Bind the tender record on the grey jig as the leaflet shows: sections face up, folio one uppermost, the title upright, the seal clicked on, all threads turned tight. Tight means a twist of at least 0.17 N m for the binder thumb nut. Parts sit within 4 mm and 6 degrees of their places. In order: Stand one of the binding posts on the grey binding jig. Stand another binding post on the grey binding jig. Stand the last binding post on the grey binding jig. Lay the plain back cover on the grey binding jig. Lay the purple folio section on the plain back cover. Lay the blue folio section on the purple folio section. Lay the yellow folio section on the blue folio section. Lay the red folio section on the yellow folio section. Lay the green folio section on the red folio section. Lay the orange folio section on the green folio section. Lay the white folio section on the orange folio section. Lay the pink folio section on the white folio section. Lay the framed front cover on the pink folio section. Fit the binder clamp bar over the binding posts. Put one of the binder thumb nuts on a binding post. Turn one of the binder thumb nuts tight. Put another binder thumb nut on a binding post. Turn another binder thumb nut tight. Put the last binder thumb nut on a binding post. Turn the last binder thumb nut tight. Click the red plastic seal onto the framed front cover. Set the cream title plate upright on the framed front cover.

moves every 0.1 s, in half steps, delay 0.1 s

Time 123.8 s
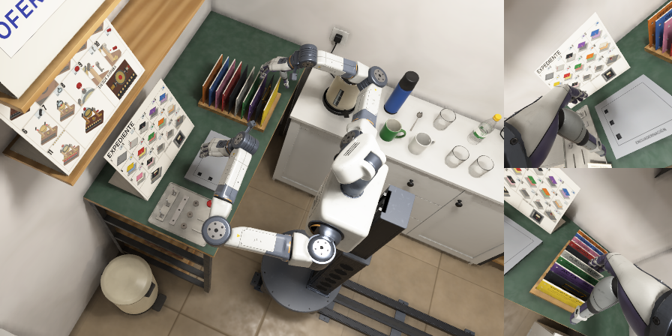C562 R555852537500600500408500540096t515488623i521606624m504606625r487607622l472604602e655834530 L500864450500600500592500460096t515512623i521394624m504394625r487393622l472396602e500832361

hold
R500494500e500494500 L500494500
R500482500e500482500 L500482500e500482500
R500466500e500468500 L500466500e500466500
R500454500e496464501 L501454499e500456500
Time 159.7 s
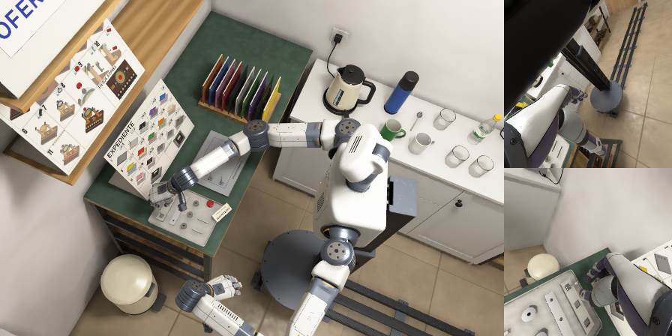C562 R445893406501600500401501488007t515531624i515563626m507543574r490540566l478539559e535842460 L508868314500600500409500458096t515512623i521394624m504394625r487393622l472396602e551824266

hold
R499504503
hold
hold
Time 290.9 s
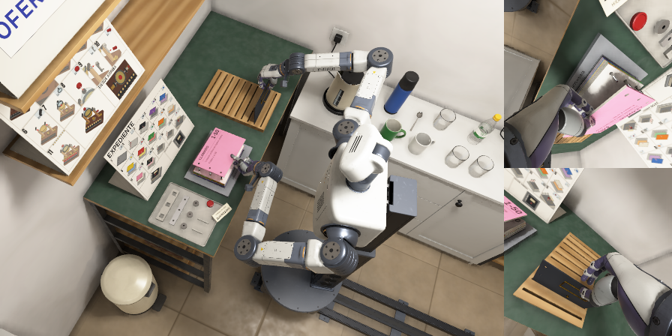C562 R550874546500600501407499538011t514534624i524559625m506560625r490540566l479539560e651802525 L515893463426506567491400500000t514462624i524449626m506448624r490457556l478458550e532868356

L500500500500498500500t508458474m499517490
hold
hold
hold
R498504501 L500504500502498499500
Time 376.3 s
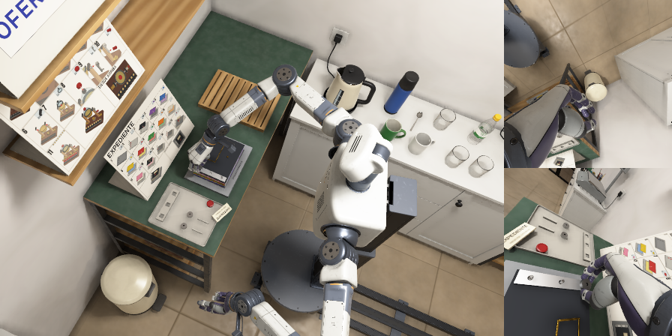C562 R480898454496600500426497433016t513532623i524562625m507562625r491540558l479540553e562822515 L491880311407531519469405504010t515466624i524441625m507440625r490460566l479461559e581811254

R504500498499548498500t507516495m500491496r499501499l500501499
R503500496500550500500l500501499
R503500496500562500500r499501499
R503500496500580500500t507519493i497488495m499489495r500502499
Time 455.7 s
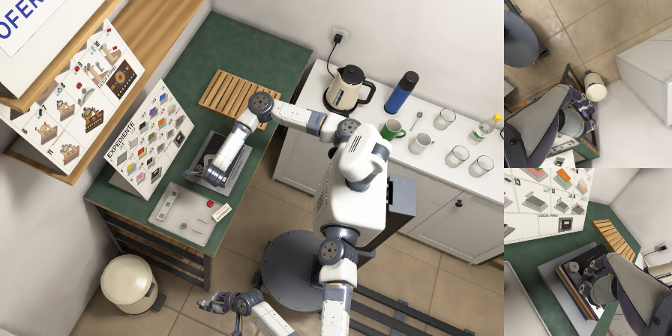C562 R491897449501600503496497600009t523540622i523562625m506565626r490542558l478541552e539828485 L490881311407531519469405504010t515466624i524441625m507440625r490460566l479461559e581810254

Rt494489501i500505500m500505500l500500502
Rt499496500m500502500r500500502l500500502
hold
Rt501501500r500500502
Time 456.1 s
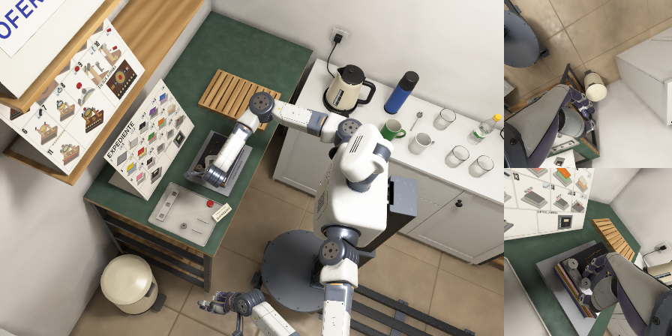C562 R492898448502600503495497600033t514522624i524570625m506571625r490541563l478540557e539828485 L491880311407531519469405504010t515466624i524441625m507440625r490460566l479461559e581810254

R500500500500492500500r500500502l500500501
R500498500500480500500l500500501
R503498501500452500500
R501500502500420500500e522470549
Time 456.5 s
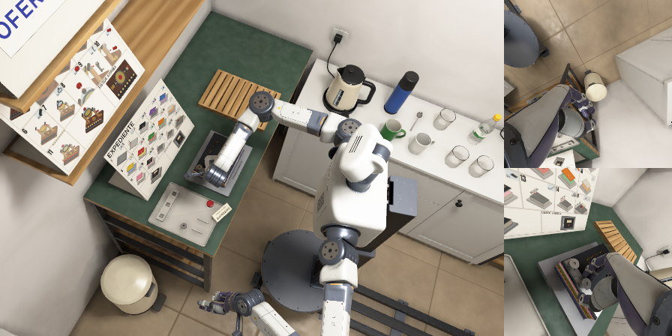C562 R492898448502600503488497599032t515523624i524570625m506571625r490541566l478539559e540828486 L491881311407531519469405504010t515466624i524441625m507440625r490460566l479461559e581810254

R503500501500402500500
R503498501500400500500e538462566
R504500500500408500500
R502500499498418501500
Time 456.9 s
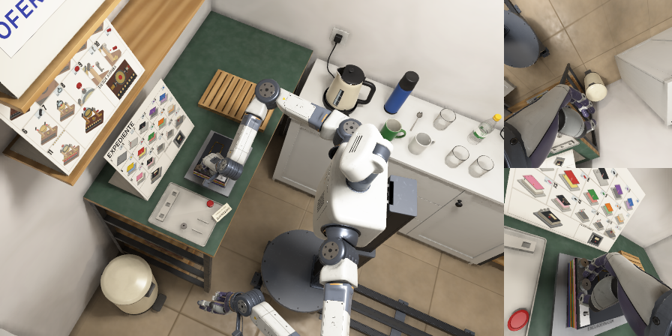C562 R492898448500600504430497571032t515523624i524570625m506571625r490541566l478539559e546821498 L491881311407531519469405504010t515466624i524441625m507440625r490460566l479461559e581811254

R502500499498450501500
Re512492514
hold
R497500499500500500500
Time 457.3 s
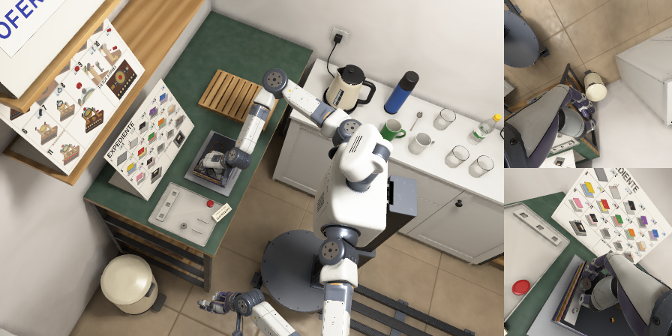C562 R493898448498600504407497538032t515523624i524570625m506571625r490541566l478539559e552817506 L491880311407531519470405504010t515466624i524441625m507440625r490460566l479461559e581810254

hold
Rt500503500i500497500m500496500
R499500503t500505500i500491500m500495500
Ri500496500m500495500
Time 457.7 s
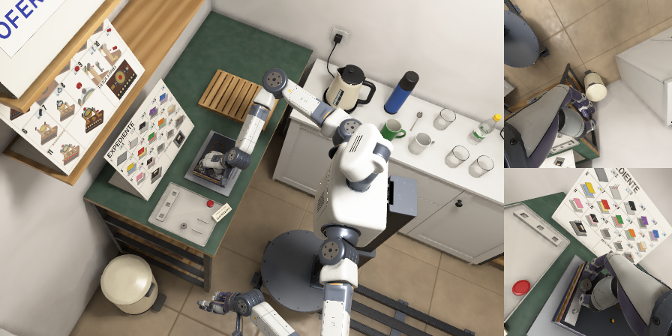C562 R492898448498600504407497538031t515524624i524569625m506570625r490541566l478539559e552818506 L491881311407531519469405504010t515466624i524441625m507440625r490460566l479461559e581810254

R499500503t500504500i500495500m500495500
R498500501t500504500i500501500m500495500
Rt500504500m500500499
R500502500t500504499i500497499m500497499
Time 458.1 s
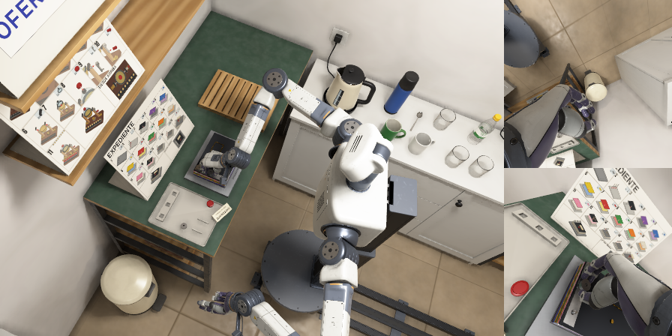C562 R492898449498600504407497538020t515529624i524564626m506564626r490541566l478539559e552818506 L491881311407531519469405504010t515466624i524441625m507440625r490460566l479461559e581810254

R500502500500508500500t502519494i499488497m499490496r500500498l501500499
R498502501500520500500t503531487i497483494m499483493r500500497l501500497
R497502499500550500500t503531486i497484494e473514467
R497500499500582500500t504525490i498488496m500488495r500500497l501500497
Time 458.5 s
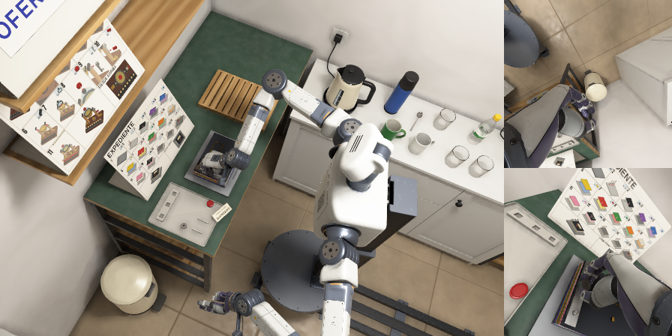C562 R492898449499600503410497544016t514531624i524562625m506562625r490541564l479539558e551819505 L491880311407531519469405504010t515466624i524441625m507440625r490460566l479461559e581810254

R498500501500600500500t507526489i498488496m499487494r500500497e455530434
R498500501500602500500t510526489l500500498
R498500501501592497500t513525491i498492497m499486494r500500497l500500498e467528439
R504500503501578497500t510522492i499495498l500500498
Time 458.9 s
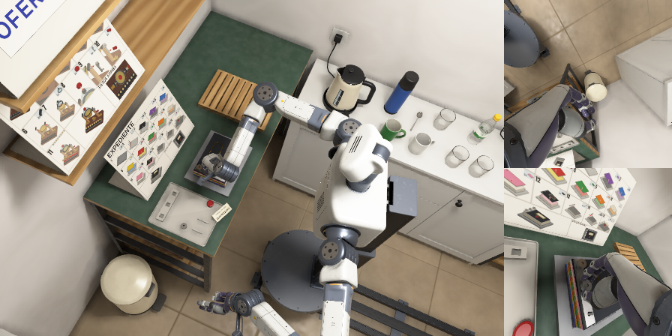C562 R491898448501600503466498594014t510533623i524558624m506565626r490540561l479540555e541826489 L491881311407531519469405504010t515466624i524441625m507440625r490460566l479461559e581811254

R504500503500550500500t511520493r500501497l500501498
R504500503500520500500t512518494m499486494l500501498
Rt514517495i498496499r500501498
Rt515516495r500501499l500501499
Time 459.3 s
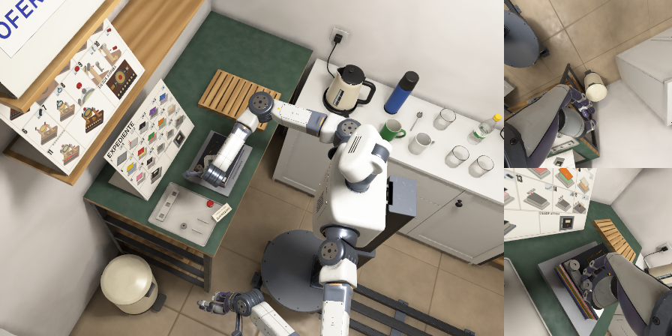C562 R491898448502600502495498600014t509533623i525558624m507565626r490541558l478540552e539828485 L491881311407531519469405504010t515466624i524441625m507440625r490460566l479461559e581811254

Rt513514496i498497499m499488495
Rt497505498i499500499m500495498
Rt491497500i501502500m500501500r500499501l500499501
Rt490495500i501504500m501503500
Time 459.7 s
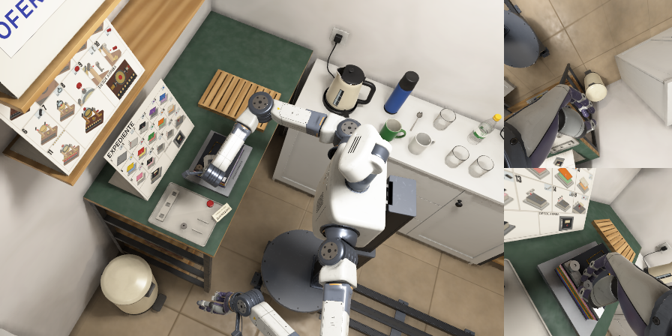C562 R491898448502600503495498600013t518533623i524558624m506565626r490542557l478541551e539828485 L490881311407531519469405504010t515466624i524441625m507440625r490460566l479461559e581811254

Rt492494500i501505501m500505500
R504500500500500500500t497493500i500508501m500506500r500500502l501499502
Rt502494501i499508501m500503500l501499504
Rt504497501r500500504l500499503
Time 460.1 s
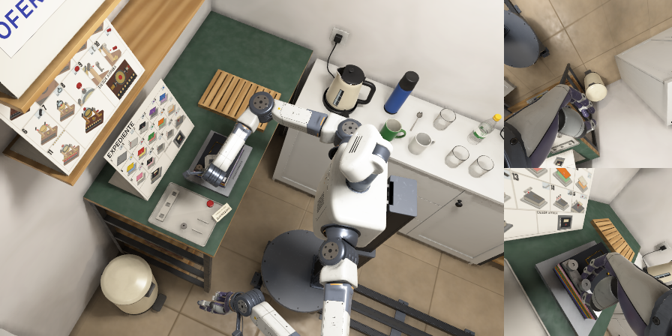C562 R492898449502600503496497600026t510527623i525564625m506570626r490541558l478540553e539829485 L491880311407531519469405504010t515466624i524441625m507440625r490460566l479461559e581811254

Ri499502500m500499499r500500504l500500502
Rt503501500l500500502
Rm500499500r500500502
R501496502t501500500r500500502l500500502
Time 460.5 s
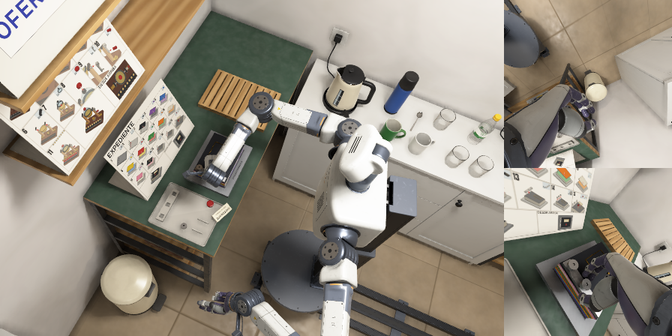C562 R492898448502600503496497600032t514524624i524570625m506570625r490541563l478539556e539829485 L491881311407531519469405504010t515466624i524441625m507440625r490460566l479461559e581811254

R498492501e497484499
R496482497500496500500r500500502l501500502e495466498
R496472493500490500500e496466502
R493470483499474498500e496468500
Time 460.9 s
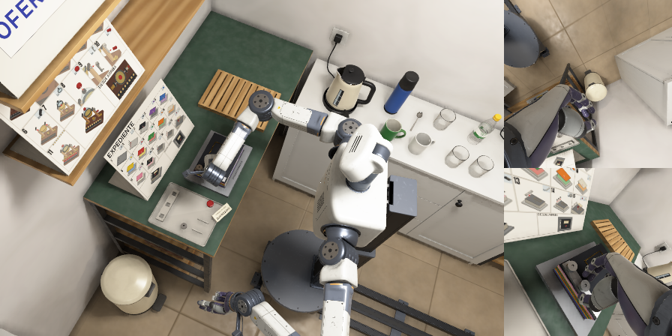C562 R491896448502600503494497600031t515524624i524570625m506570626r490541565l478539558e539825485 L491880311407531519469405504010t515466624i524441625m507440625r490460566l479461559e581810254

R488474470499458498500
R482484459500444500500
R479494452498432501500
R477502449497428499500
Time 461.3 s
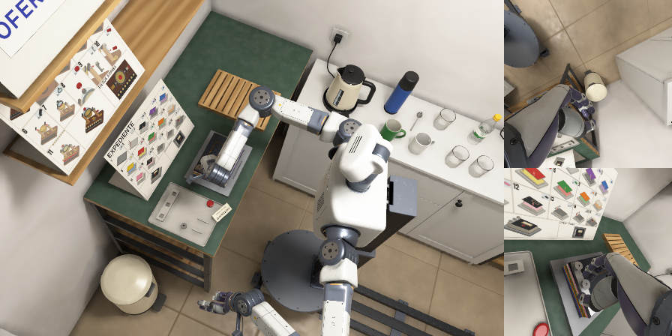C562 R489891442502600503465498594031t515524624i524570625m506570626r490541566l479539559e538819485 L491881311407531519469405504010t515466624i524441625m507440625r490460566l479461559e581811254

R475504450499426498500
R477506449498424501500
R477506449498424501500
R477508449498426501500
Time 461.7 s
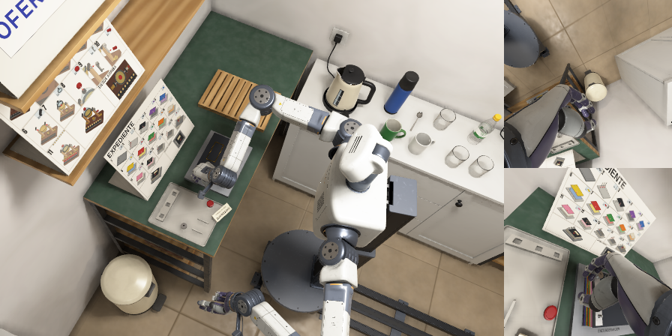C562 R484891431501600503421499561031t515524624i524570625m506570626r490541566l479539559e538817486 L491881311407531519469405504010t515466624i524441625m507440625r490460566l479461559e581811254

R475510450497426499500e505498509
R475514450497426499500e503498505
R475516450498426501500e500498500
R477518449497426499500e497502495
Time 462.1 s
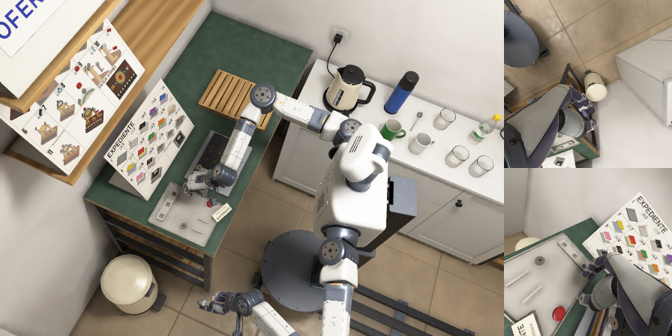C562 R479893420500600503401500510031t515524624i524570625m506570626r490541566l479539559e539817487 L491880311407531519470405504010t515466624i524441625m507440625r490460566l479461559e581810254

R475518450497426499500e492500486
R477520453497430499500e490498478 Le500500500
R479518457496436500500e485498469
R481518460496442500500e488506470
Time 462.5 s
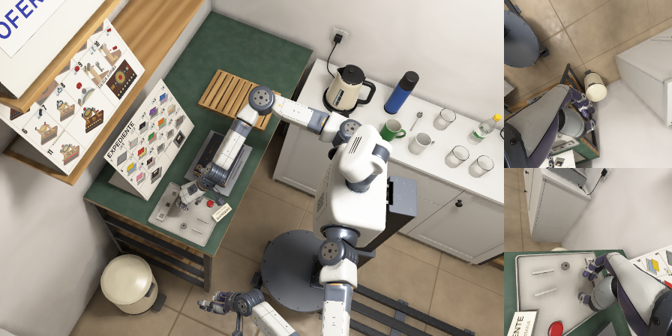C562 R473898408500600502413501451031t515524624i524570625m506570626r490541566l479539559e536816481 L491880311407531519470405504010t515466624i524441625m507440625r490460566l479461559e581810254

R480520463497446499500
R478518464498448501500
R482520467498452501500
R485528469498454501500
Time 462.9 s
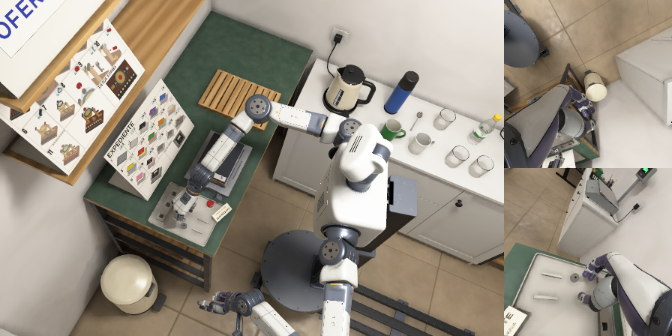C562 R469902400500600501439500421031t515524624i524570625m506570626r490541566l479539559e535826474 L491881311407531519469405504010t515466624i524441625m507440625r490460566l479461559e581811254

R488528474498462501500
R494524485500476500500
R497514495501488502500
hold
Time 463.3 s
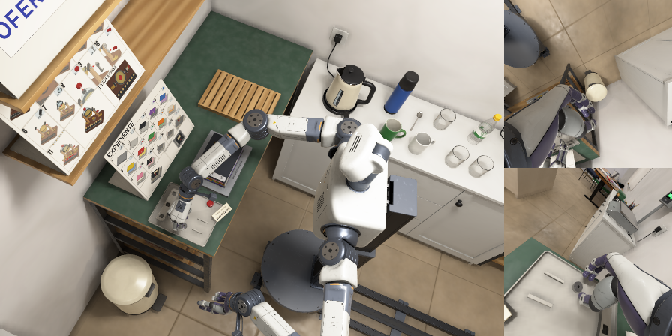C562 R467907395500600500458500409031t515524624i524570625m506570626r490541566l479539559e535834468 L491881311407531519469405504010t515466624i524441625m507440625r490460566l479461559e581811254

hold
hold
hold
hold
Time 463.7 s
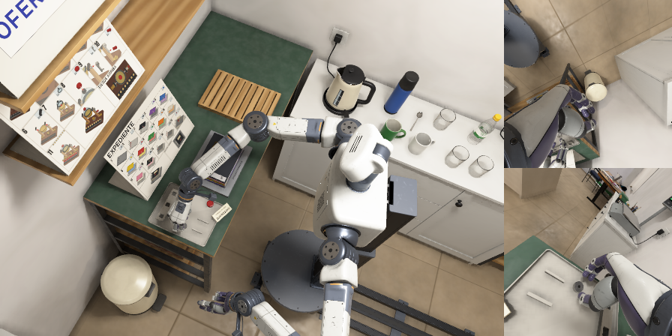C562 R467908395499600500460500408031t515524624i524570625m506570626r490541566l479539559e535835467 L491881311407531519469405504010t515466624i524441625m507440625r490460566l479461559e581810254

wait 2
R502504499
R501510497
R501518497
R501522497
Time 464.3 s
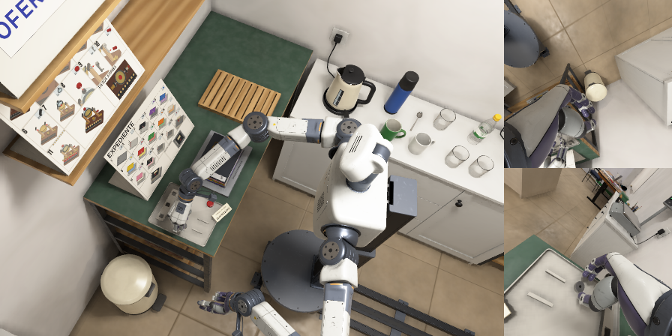C562 R467909395499600500460500408031t515524624i524570625m506570626r490541566l479539559e535836467 L491881311407531519469405504010t515466624i524441625m507440625r490460566l479461559e581810254

R499524498
R500524500
R500518500
R500510500
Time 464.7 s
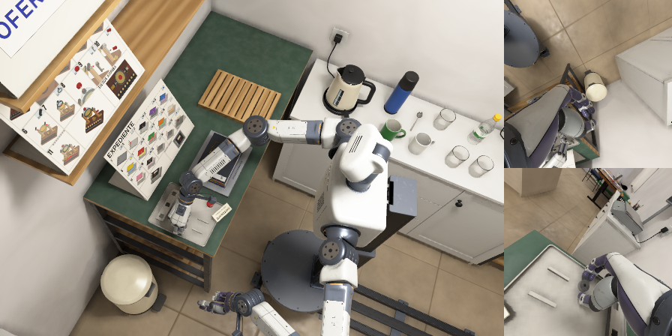C562 R467914395500600500460500408031t515524624i524570625m506570626r490541566l479539559e535839465 L491881311407531519469405504010t515466624i524441625m507440625r490460566l479461559e581810254

hold
R500502500
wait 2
Rt500504500i500496500m500494500
hold
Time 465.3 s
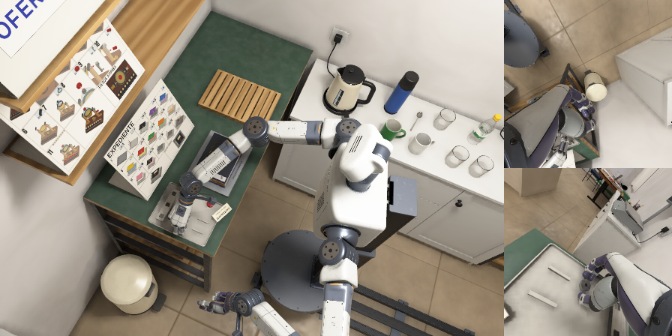C562 R467915394499600500460500408031t515524624i524570625m506570626r490541566l479539559e536840465 L491881311407531519469405504010t515466624i524441625m507440625r490460566l479461559e581810254

Rt500504500i500496500m500495499
Rt500504500i500496500
Rt501509498i499496499m500495498
Rt502522493i498491497m499489496r500500497l500500498
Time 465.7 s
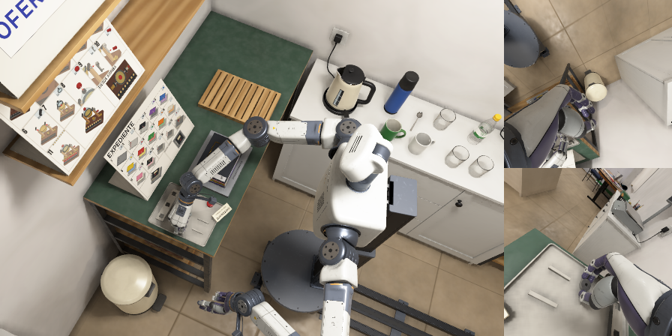C562 R467915394499600500460500408021t515529624i524564625m506564625r490541566l479539559e536840465 L491881311407531519469405504010t515466624i524441625m507440625r490460566l479461559e581810254

Rt503527489i498488496m499486494
Rt502523491i498489496m499488495l501500497
Rt501519494i499490497m500489496r499500497
Rt500514496i499491498m500491497l501501498
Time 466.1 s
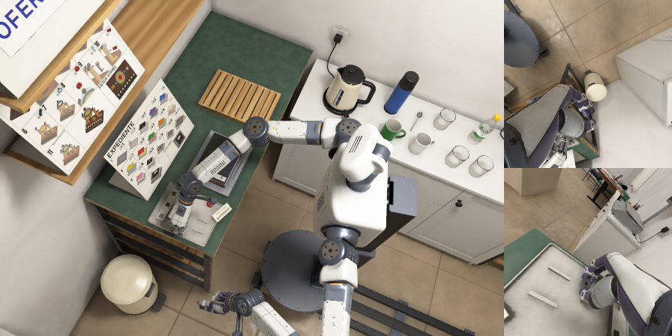C562 R467915394499600500460500408016t516532623i523564625m506562624r491541563l479539557e536840465 L491881311407531519469405504010t515466624i524441625m507440625r490460566l479461559e581810254

R500498500t500513496i499492498m500492497r500500497l500500498
R500490500t500511497i499495499m500494498r500501497l500500498
R501480502t500508498i499497499m500495499l500500498
R507466508500490500500t499506498m500496499r500501497l500501498
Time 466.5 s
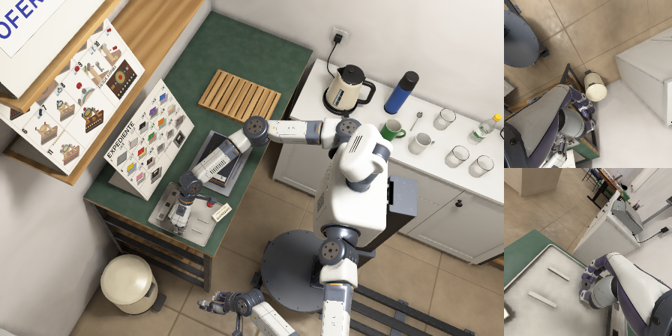C562 R467914394499600500460500408017t515531624i524563625m506562625r490541559l479539554e536840465 L491881311407531519469405504010t515466624i524441625m507440625r490460566l479461559e581810254

R514454517500476500500t499505498i500498499m500497498l500501498
R524450532500458500500t499504499r500501498
R534454545499444498500t499506499r500501500l500501499e505486529
R540460553499434498500t500510497i499496499m500495498l500501500e504488525
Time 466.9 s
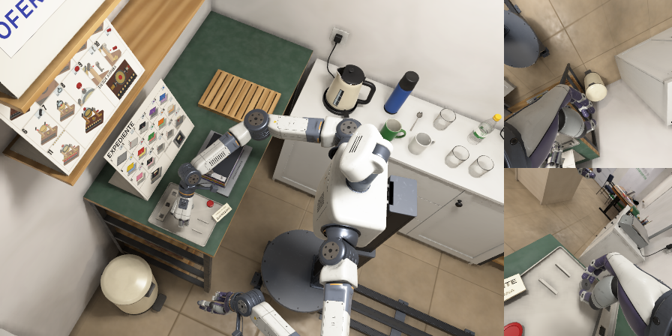C562 R472903401499600500488500401019t515529624i524563625m506562625r490542557l478541552e536836472 L491880311407531519469405504010t515466624i524441625m507440625r490460566l479461559e581810254

R542464557500428500500t501517495i499493498m500492497e500486516
R542468557502426499500t501518495m500491497r499501499
R544470556501426497500i499492498l500500499
R544476556501426497500t501516495
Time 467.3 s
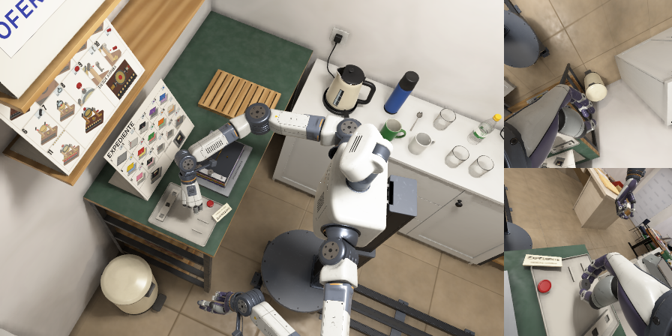C562 R481896413499600500541500409017t515531624i524563625m506562625r490543557l478541552e536833475 L491881311407531519469405504010t515466624i524441625m507440625r490460566l479461559e581810254

R543478558502426499500t501513496i499493498
R542480557502428499500t500511497i499495499m499493497e498482505
R543482558501426497500t500508498i499496499m499494498e496478505
R542486557501426497500t500507498i499497499m500495498e501480511
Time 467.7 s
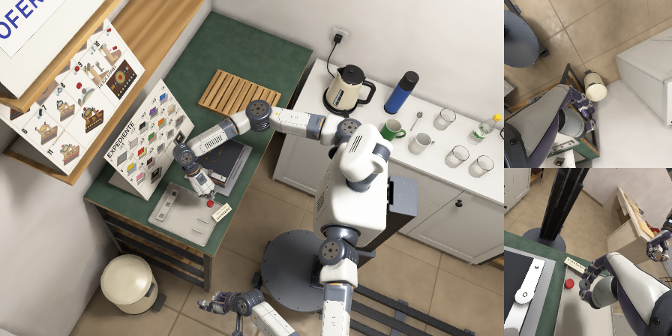C562 R489892424499600499578501438017t515531624i524563625m506562625r490543556l478541551e536831477 L491881311407531519469405504010t515466624i524441625m507440625r490460566l479461559e581810254

R542490557502426499500t500506498m500496498e501482515
R545494557502426499500t500505498e505484522
R542496557502428499500t500506499m500496499e507482526
R535504547502440499500t500510497i500496499m500495498
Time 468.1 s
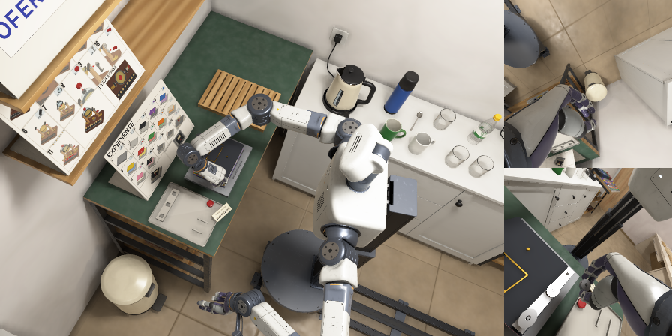C562 R500890438499600499600501494018t515529624i523563625m506562625r490543556l478541551e538825483 L491881311407531519469405504010t515466624i524441625m507440625r490460566l479461559e581810254

R528510535502454499500t501515496i499494498m500493497e504488516
R516512521502474499500t501514496m500493497e502488508
R508512510502488499500t500510497i499496499m500494498e497488499
Rt500508498i500497499m500495498
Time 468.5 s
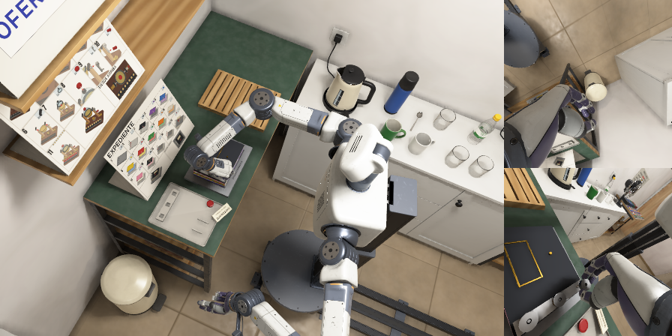C562 R504892443499600500599501517017t515530624i523563625m506561625r490543556l478541551e539824485 L491880311407531519470405504010t515466624i524441625m507440625r490460566l479461559e581810254

R500502500
Rt500508498
hold
hold
hold
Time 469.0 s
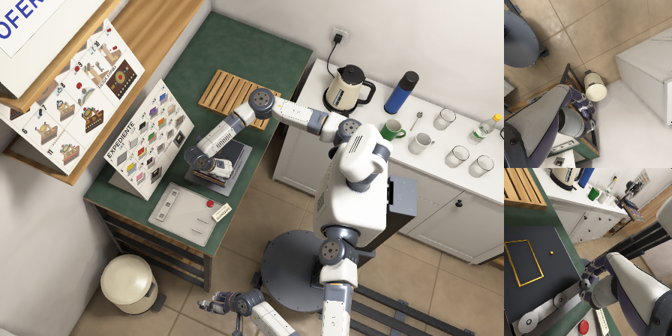C562 R504893443499600500598501518018t515530624i524563625m506561625r490543556l478541551e538823485 L491881311407531519469405504010t515466624i524441625m507440625r490460566l479461559e581811254

hold
R500504500499500498500
R501508502498500496500
R501510502496500497500
R500510500496500497500
R500510500
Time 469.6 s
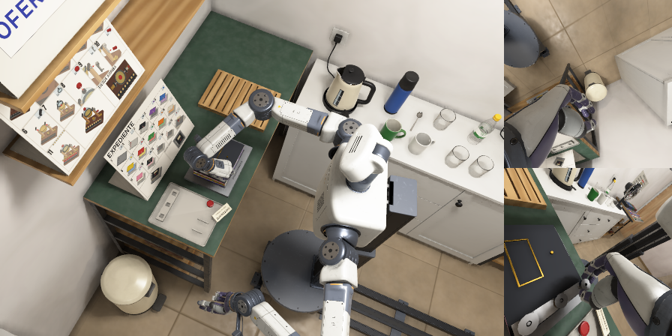C562 R504894444501600498598499518018t515530624i524563625m506561625r490543556l478541551e538824485 L491881311407531519469405504010t515466624i524441625m507440625r490460566l479461559e581811254

R500510500
R500510500
R500510500500502500500
R500508500500518500500
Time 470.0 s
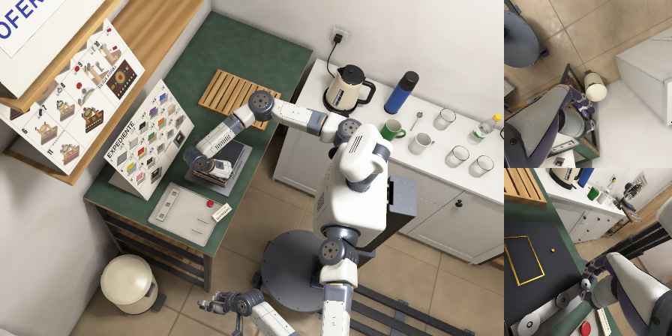C562 R504897444502600498599499517018t515530624i524563625m506561625r490543556l478541551e538826484 L491881311407531519469405504010t515466624i524441625m507440625r490460566l479461559e581811254

R500506500500540500500
R499504503498570501500e520508537
R499504503498596501500
R501502502500610500500t501509498m499494498e550508575
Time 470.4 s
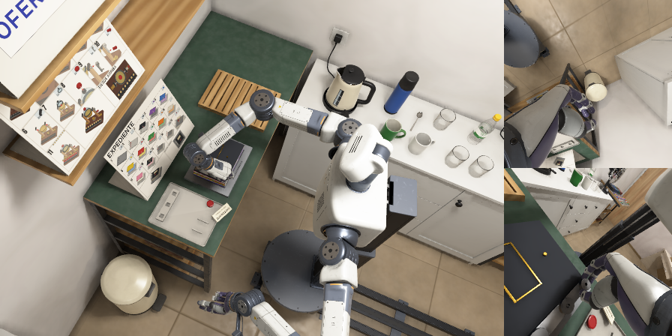C562 R504898444501600497599499488017t514530624i524563625m506562625r490543556l478541551e541827488 L491880311407531519469405504010t515466624i524441625m507440625r490460566l479461559e581810254

R501502502500612500500t501511497i499496499m499493497
R501502502497612499500t502513497i499495499e568502583
R501502502498614501500m500493497
R501502502498614501500
